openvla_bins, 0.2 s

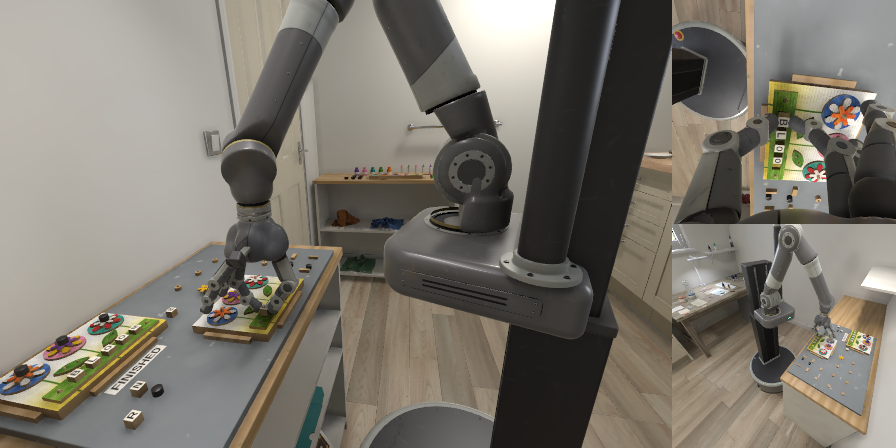R -142 155 605, 2 95 33, -99 -4 15, 12, tips 0 -20 176, 30 105 171, 0 16 177, -30 106 171. Base. Camera 401, -5 -95 -32

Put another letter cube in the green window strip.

128 130 129 128 128 128 0 128 128 128 128 128 128 128 128 128 128 128 128 128 128 128
